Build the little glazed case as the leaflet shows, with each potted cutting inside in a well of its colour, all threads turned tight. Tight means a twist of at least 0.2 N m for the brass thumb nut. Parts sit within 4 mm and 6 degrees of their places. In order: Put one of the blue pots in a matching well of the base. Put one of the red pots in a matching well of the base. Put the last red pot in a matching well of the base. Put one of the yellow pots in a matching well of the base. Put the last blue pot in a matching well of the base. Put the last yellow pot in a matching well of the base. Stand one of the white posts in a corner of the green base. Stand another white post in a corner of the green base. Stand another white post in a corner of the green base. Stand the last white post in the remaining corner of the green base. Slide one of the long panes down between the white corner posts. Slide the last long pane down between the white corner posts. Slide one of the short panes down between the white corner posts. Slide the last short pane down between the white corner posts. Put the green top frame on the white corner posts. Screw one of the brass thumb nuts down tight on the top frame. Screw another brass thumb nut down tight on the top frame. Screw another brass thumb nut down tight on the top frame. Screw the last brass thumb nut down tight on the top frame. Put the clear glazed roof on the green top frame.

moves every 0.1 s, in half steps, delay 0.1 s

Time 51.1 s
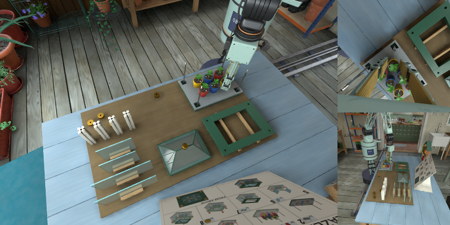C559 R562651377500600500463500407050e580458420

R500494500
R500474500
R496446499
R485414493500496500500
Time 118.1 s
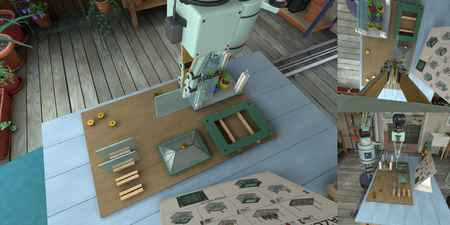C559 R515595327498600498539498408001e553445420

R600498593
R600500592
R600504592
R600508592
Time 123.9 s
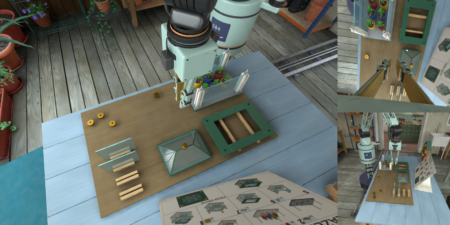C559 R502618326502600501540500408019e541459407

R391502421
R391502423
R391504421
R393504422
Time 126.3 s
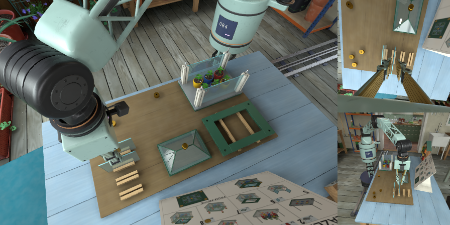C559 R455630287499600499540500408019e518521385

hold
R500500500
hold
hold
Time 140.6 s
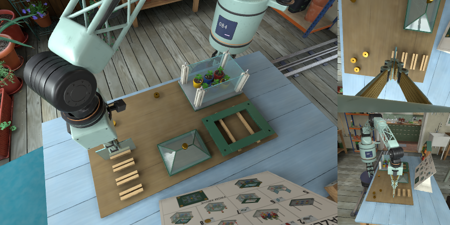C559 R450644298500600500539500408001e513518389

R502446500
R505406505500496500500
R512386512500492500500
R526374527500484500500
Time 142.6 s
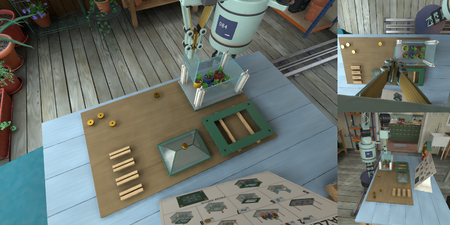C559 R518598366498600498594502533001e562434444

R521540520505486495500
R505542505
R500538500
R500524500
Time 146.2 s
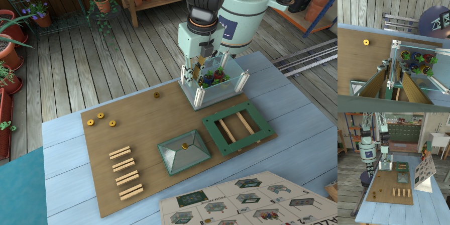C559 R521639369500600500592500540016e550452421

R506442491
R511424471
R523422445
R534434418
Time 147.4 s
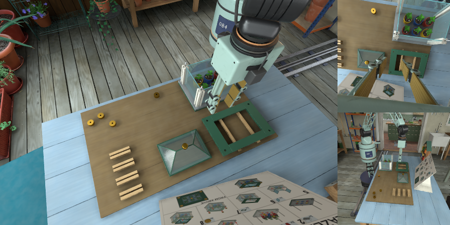C559 R542624322500600502592499539056e567462402

R513602468
R507588485
R503566496
R500550500
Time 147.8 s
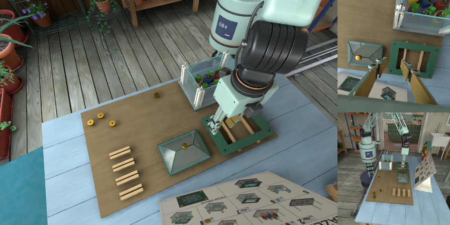C559 R544643316500600502592499539056e566473392

R500534500
hold
R500504500
hold
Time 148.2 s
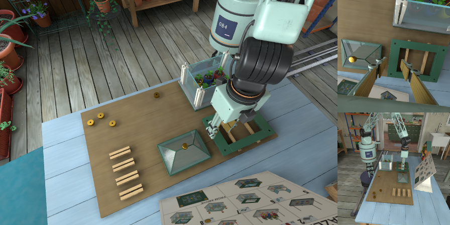C559 R545649316500600500592500539056e565475391

hold
hold
R519496509
R541492519
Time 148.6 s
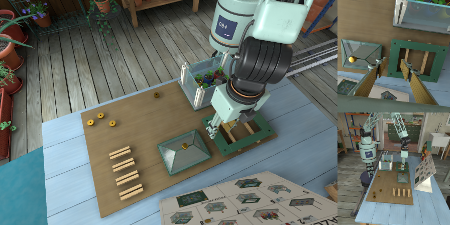C559 R545649316500600500592500539056e566475391

R570486530
R591482537
R606482544
R612480547
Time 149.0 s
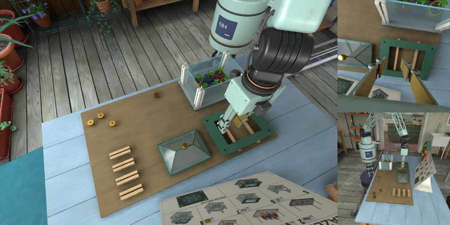C559 R560646323500600499592501539056e577467395

R612486547502498498500
R608492546
R593504540
R574514530
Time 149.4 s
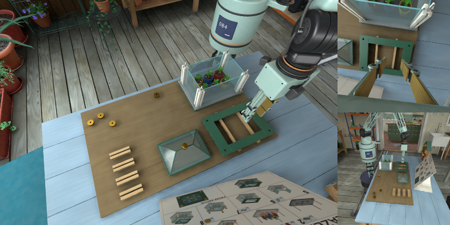C559 R583644333499600499592502539056e591460399

R545526520
R521532509
R504522503
hold
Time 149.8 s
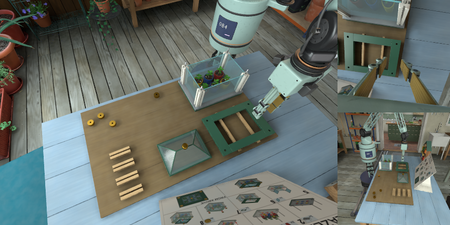C559 R591649337499600500592501539056e595463397

hold
hold
R498520500
R498538500
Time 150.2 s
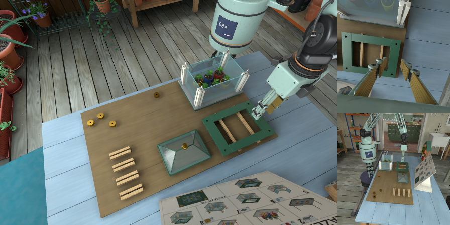C559 R591649337500600500592500539056e594464396

R498548500
R498538500
R498528500
R500524500
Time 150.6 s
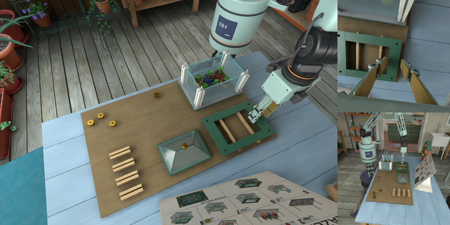C559 R591658337500600500592500539056e594469391

R500514500
hold
hold
R500498500500500500460
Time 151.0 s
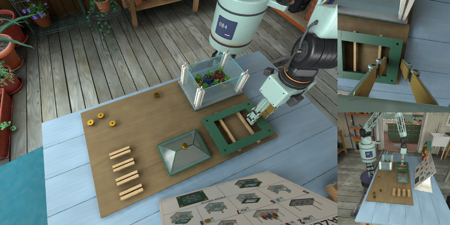C559 R591660336500600500592500539056e594470390

R500500500500500500460
R500500500500500500460
R500500500500500500460
R500500500500500500490
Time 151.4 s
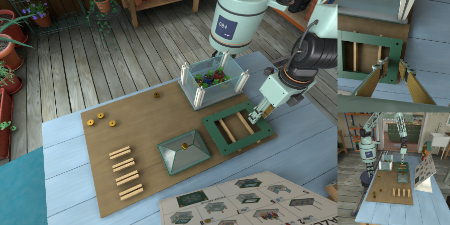C559 R591660336500600500592500539039e594470390

R500500500500500500490
R500500500500500500490
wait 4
R500476500
R500448502
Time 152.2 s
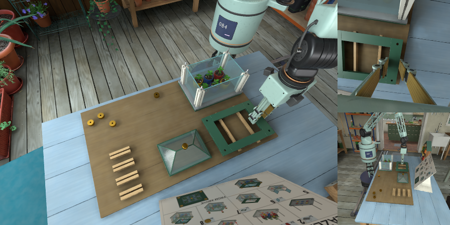C559 R591660336500600500592500539038e593469391

R499410506
R497390508500500502500
R493374515
R490372525
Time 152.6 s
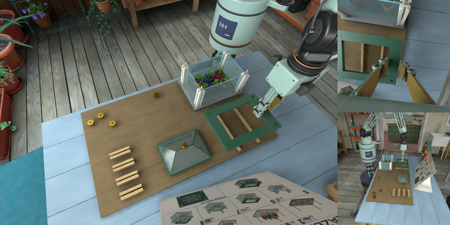C559 R591641338500600499592500539038e594455405

R483376540
R477382555
R467402576
R460426597
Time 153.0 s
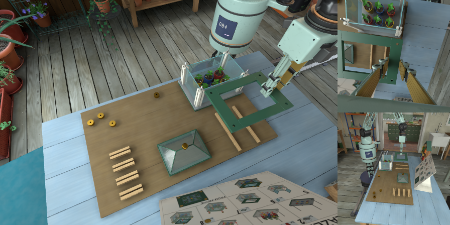C559 R587615347501600498592500539038e592439427

R454458610
R450480619
R450502621
R452512618
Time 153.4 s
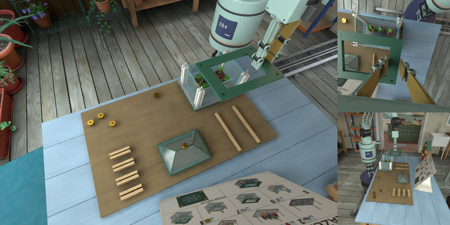C559 R577608370501600498592500540038e587429445

R460524595
R471534568
R484540538
R495540515
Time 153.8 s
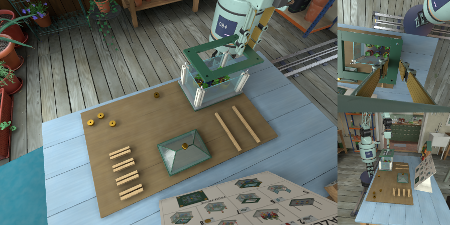C559 R569613388501600498592499539038e583428448

R500538502
R500532498
R500518500
hold
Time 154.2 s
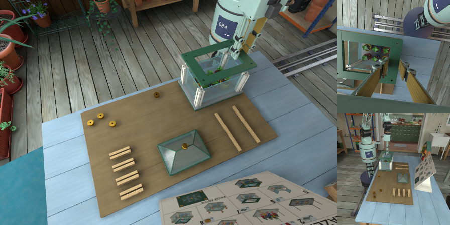C559 R569621389500600501592499539038e582432441

hold
hold
hold
hold
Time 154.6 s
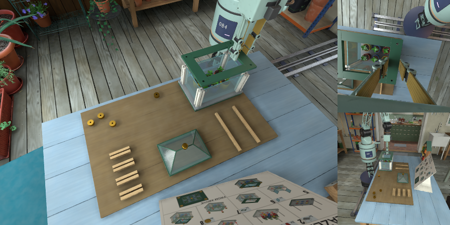C559 R569621389500600500592500539038e582432441

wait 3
R500506500
R498514500
R498518500
R500516500
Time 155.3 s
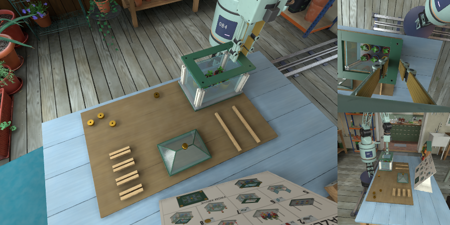C559 R569623389501600500592499539038e581433439

R500516500
R500518500
R500520500
R500520500
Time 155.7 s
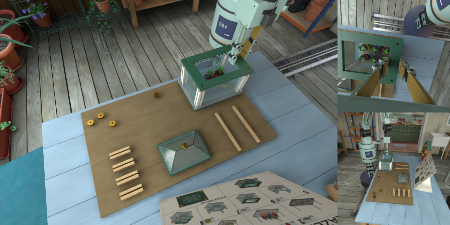C559 R569627389501600500592499539038e580435435

R500520500
R500518500
R500510500
hold
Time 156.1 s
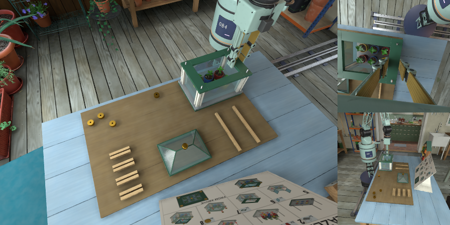C559 R569631389500600500592500539038e579437432

hold
hold
hold
R500500500500500500517
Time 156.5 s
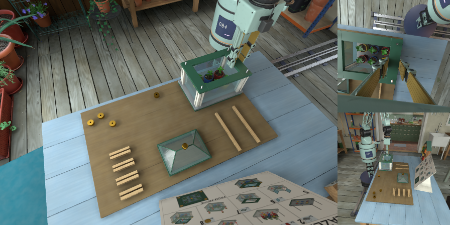C559 R569631389500600500592500539038e579437432

hold
R500500500
hold
hold
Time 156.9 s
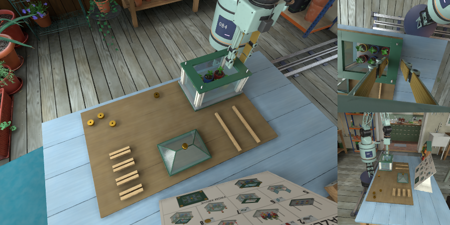C559 R569631389500600500592500539056e579437432

hold
R500496500
R498478500
R492456499500496500500
R473440493500490500500
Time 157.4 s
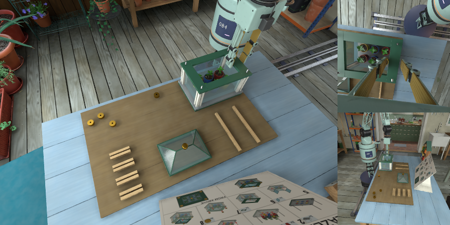C559 R568627389500600500591500540056e580435436

R445440487500482500500
R412454479500470500500
R387472473500462500486
R373490469502458502500
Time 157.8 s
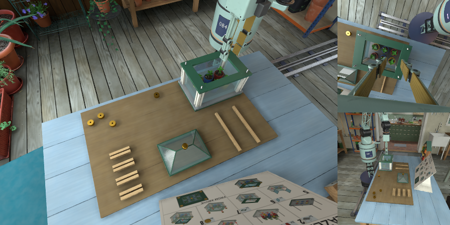C559 R552616384501600499582499558056e573432443

R369500470502456502500
R369504470499456504500
R369506470499456504500
R371504473499456506500
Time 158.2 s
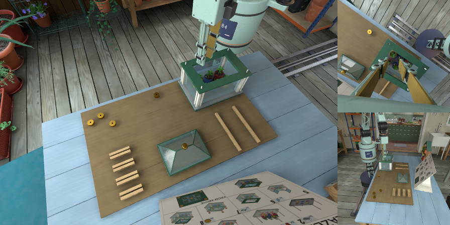C559 R525616378503600500559498581042e558438439

R369506470499456506500
R373512471499456506500
R373522471499458506500
R385546475499462506500
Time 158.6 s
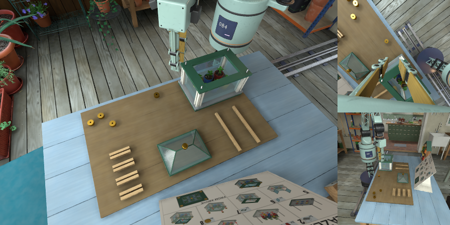C559 R498618371502600501531499595042e543446435

R402570478497468506500
R430598482497476506500
R455610491497484506500
R478602496
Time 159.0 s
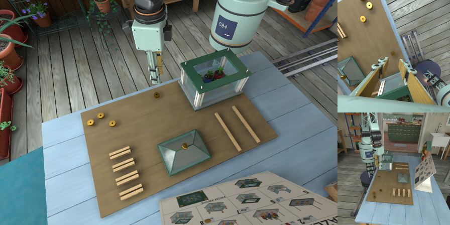C559 R483636368502600501513499599042e528460425

R492582501
R500560502
R502548500
R500526500500500502500
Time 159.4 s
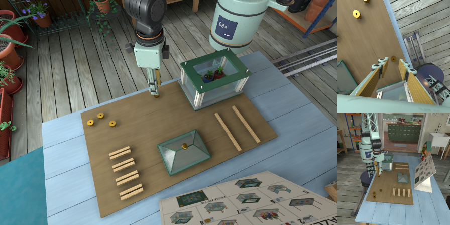C559 R482650368501600500512500599042e523468419

R500508500
hold
hold
R498518500
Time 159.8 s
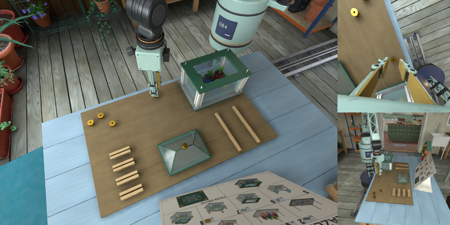C559 R482651368500600500512500599042e523468419

R496534499
R496538499
R500530500
R502524500
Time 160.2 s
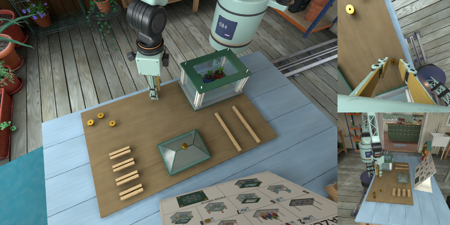C559 R481658368500600500512500599042e521473416

R500522500
R500510500
hold
R500500500
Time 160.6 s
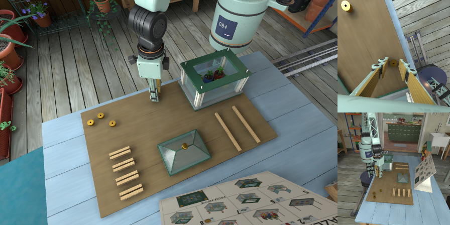C559 R482661367500600500512500599042e520475415

R500500500500500500460
R500500500500500500460
R500500500500500500460
hold
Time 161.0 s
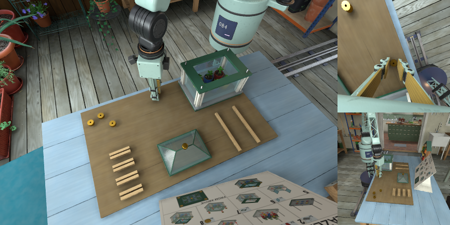C559 R482661368500600500512500599026e520475415

hold
hold
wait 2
R500476500
R502446500
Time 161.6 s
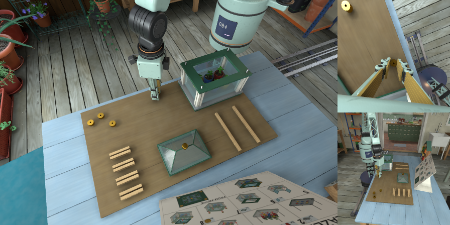C559 R481659367500600500512500599025e520474415

R508408501500498500500
R514388500500494500500
R528374501502490498500
R544374503502486498500
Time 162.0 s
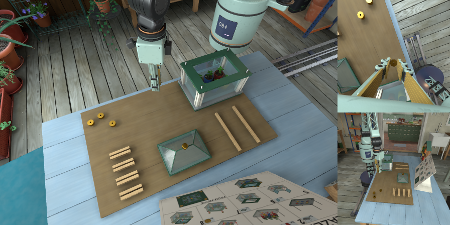C559 R485637368499600499508501600025e530459425

R566384505502478498500
R586394504502472498500
R603414505502466498500
R617432505503462496500
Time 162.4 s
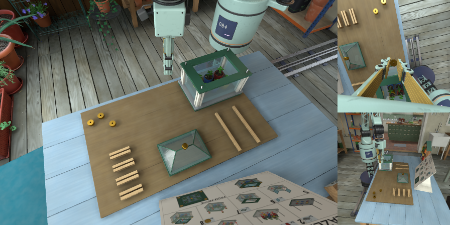C559 R501615369498600499489501599025e548443436

R629454507503458496500
R635470506503456494500
R637484506503456494500
R639492507503456494500
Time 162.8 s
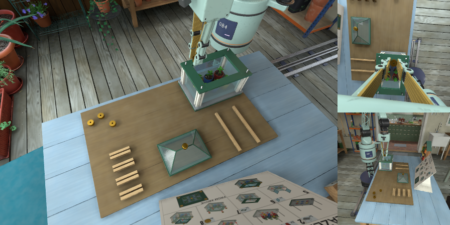C559 R528607370498600499460500591025e565435441

R639500507503454494500
R641504507501454494500
R640508509501454494500
R634512508501456494500
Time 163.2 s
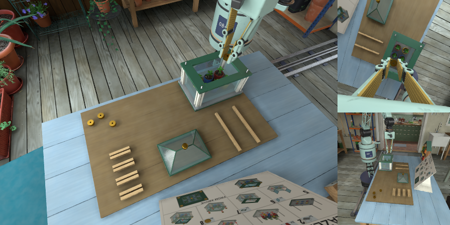C559 R557608372498600499432499574025e580431443

R612522506501464494500
R586532504501472494500
R550536504501482494500
R522540502
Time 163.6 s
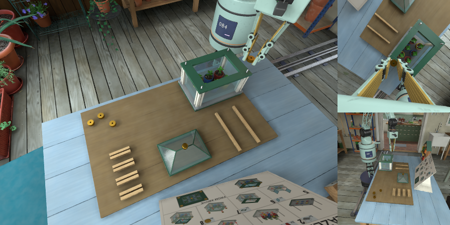C559 R575613373498600500418499558025e588432440

R504540501
R502534500
R502520500
hold
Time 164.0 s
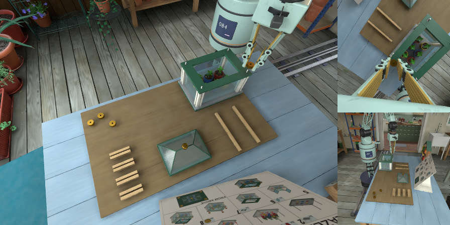C559 R576620373500600500418500557025e586435434

hold
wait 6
R500502500
R500508500
R500512498
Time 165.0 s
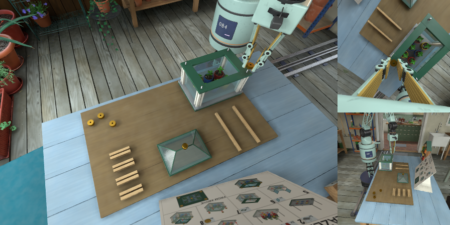C559 R576620373500600500418500557025e586435434

R500512498
R500510500
R500512500
R500512500
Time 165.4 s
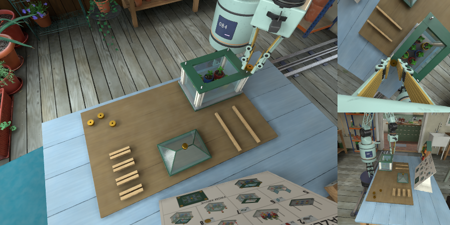C559 R576623373500600500418500557025e586436431

R500512500
R500510500
R500510500
R500508500
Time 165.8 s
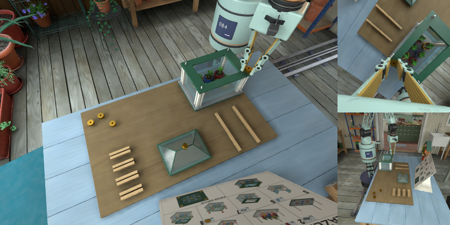C559 R576625373500600500418500557025e586437430

R500500500
hold
hold
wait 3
R500500500500534500504
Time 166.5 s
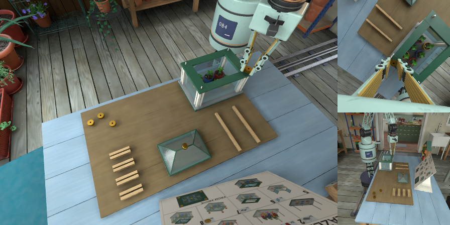C559 R576625373500600500418500557025e586437430

R500500500500568500500
R500500500500584500500
R500500498500584500500
R500500498500584500500
